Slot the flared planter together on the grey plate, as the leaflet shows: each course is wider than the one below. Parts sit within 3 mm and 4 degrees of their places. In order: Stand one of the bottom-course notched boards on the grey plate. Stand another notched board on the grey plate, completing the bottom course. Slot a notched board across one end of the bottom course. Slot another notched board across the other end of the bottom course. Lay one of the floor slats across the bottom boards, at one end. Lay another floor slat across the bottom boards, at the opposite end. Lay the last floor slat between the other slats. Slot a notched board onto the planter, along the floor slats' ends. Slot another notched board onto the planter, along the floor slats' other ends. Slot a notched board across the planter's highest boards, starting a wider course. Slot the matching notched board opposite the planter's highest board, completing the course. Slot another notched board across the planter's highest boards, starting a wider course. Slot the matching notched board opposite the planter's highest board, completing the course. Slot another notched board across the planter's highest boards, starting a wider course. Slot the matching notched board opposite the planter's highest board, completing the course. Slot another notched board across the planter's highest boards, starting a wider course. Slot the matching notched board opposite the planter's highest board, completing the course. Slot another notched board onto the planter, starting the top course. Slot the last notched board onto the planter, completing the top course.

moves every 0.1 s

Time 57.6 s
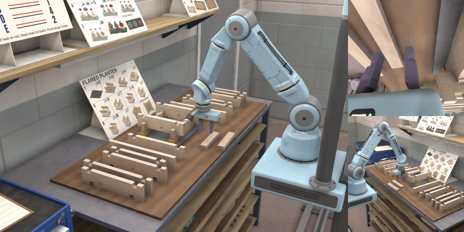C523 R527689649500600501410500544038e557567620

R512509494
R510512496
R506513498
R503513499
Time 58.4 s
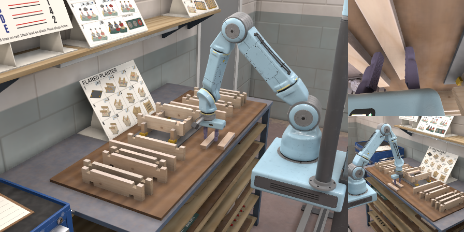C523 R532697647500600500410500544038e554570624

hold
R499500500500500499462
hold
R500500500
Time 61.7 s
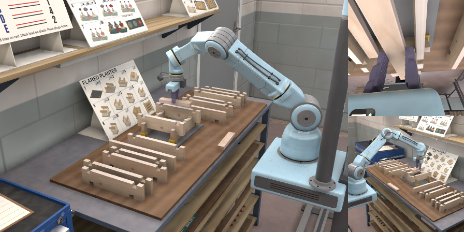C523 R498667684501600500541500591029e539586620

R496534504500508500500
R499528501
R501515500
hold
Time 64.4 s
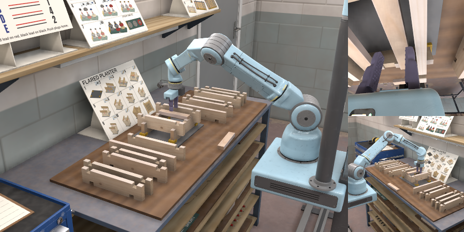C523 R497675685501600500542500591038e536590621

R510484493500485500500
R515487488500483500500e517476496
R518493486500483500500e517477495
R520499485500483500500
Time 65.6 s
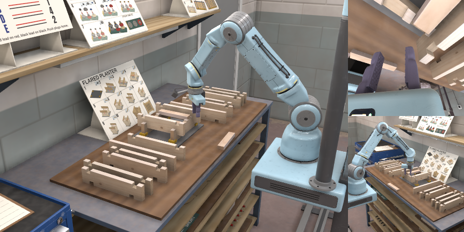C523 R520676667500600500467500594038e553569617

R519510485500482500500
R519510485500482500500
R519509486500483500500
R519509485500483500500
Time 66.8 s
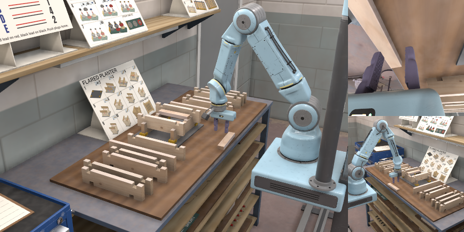C523 R543688649500600500411500545038e565562623

R503502497500497500500
hold
hold
R507503498
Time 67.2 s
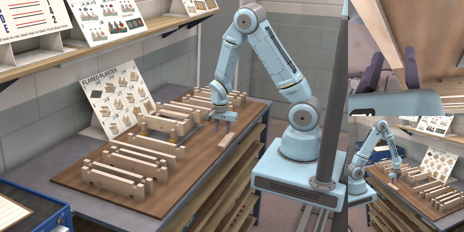C523 R544689648500600500410500543038e565562623

R513507495
R513511495
R508513496
R504513498
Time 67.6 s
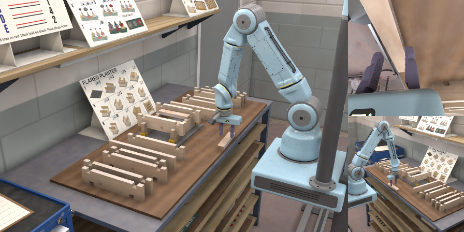C523 R549693646500600500410500543038e565563627

R502512499
R501509499
R502506499
hold
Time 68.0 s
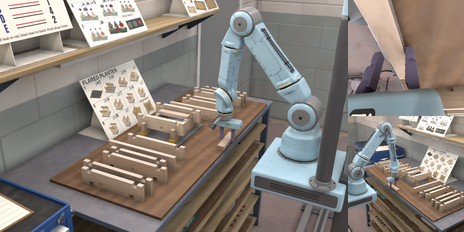C523 R550697646500600500410500543038e563566631

hold
hold
R500500500500500500462
hold
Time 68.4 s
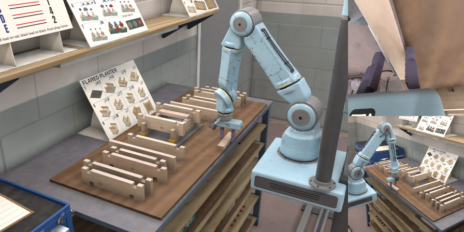C523 R550697646500600500410500543032e563566631

hold
hold
hold
hold
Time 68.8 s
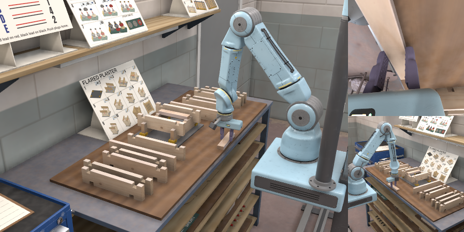C523 R550697646500600500410500543029e563566631

hold
hold
R500491500500495500500
R500481500500490500500
R498472500500486500500
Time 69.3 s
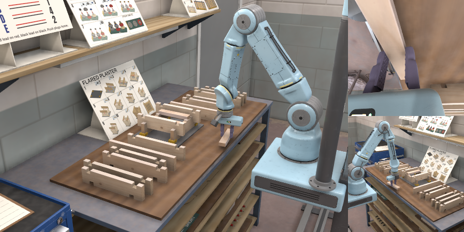C523 R550692646500600500406500534029e566563628

R495468502500484500500
R491467503500483500500
R486469505500482500500
R480472508500481500500
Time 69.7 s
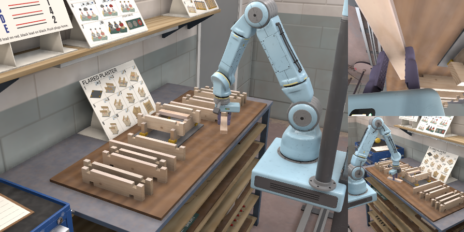C523 R545678648500600500400500508029e574556620

R475477510500482500500
R471483511500482500500
R469487511500482500500
R468491512500482500500
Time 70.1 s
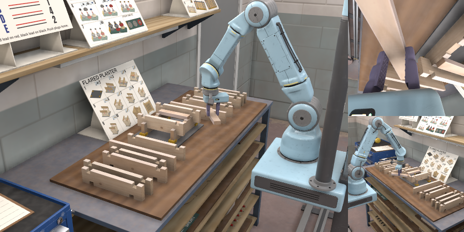C523 R532670652500600500402500481029e574556620

R467495513500482500500
R466498513500482500500
R466500513500482501500
R466500513500482501500
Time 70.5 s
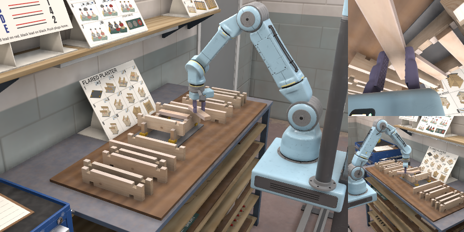C523 R518670658500600499411500454029e568561625

R466501513500482500500
R467502512500483500500
R467502512500482501500
R466502513500482501500
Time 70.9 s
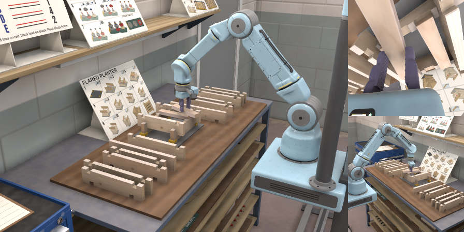C523 R503670664500600499427500432029e561568630

R467502513501482501500
R467507512501482500500
R470511511500483500500
R479514508500486501500
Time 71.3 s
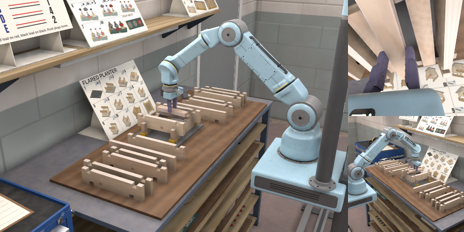C523 R490674669500600500447500415029e553578636

R489514505500490501500
R496508501500495500500
R499503500
hold
hold
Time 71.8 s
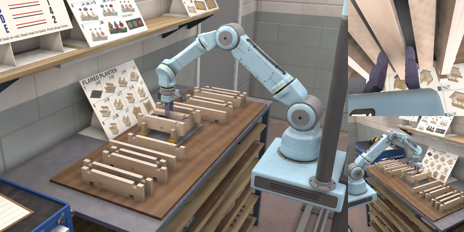C523 R488677669500600500453500412029e550582638

hold
R501506500
R501510500500500501500
R500511500
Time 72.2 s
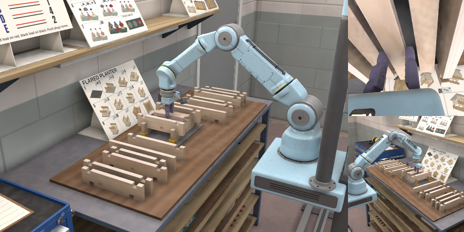C523 R488680669500600500453499412029e550582639

R500507500
R500506500
R500505500
hold
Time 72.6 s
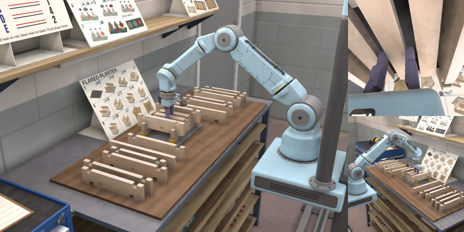C523 R488682669500600500452500412029e549584639

hold
R500501500500500500510
R500501500500500500505
hold
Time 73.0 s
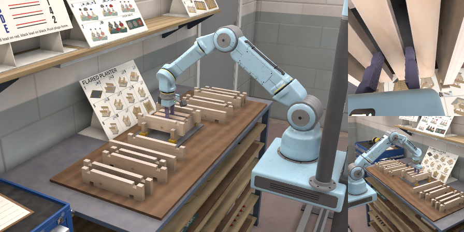C523 R488682669500600500453500412035e549584639

hold
R500499501
R499498500
R499495499
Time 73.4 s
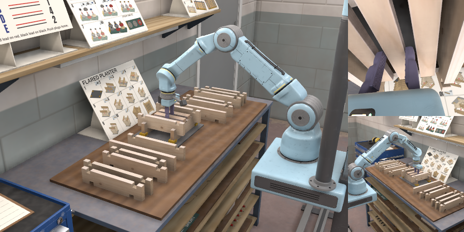C523 R488682669500600500452500412034e549584639

R500489499
R501482499500500500493
R499477495
R496477488
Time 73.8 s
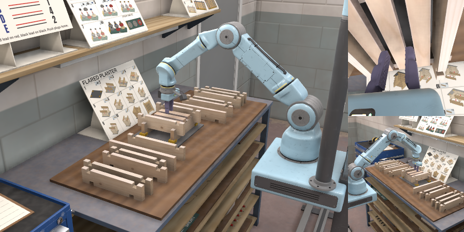C523 R488674668500600500452500412027e551580637

R491483472
R486491458e496493480
R484500452
R484505452
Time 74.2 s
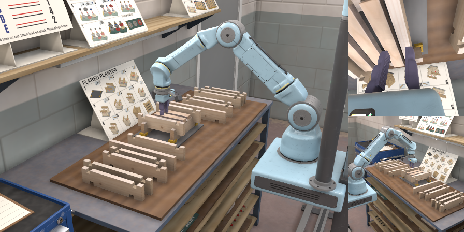C523 R482671650500600500452500412027e550577629

R484507451
R484507452
R484507451
R484507452
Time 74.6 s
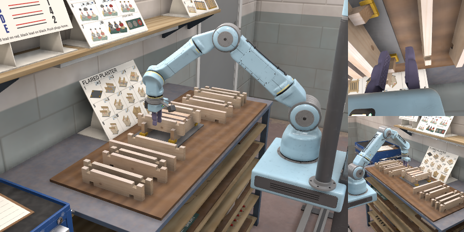C523 R475674629500600500452500412027e544578619

R484508451
R484508451
R483507451
R484507453
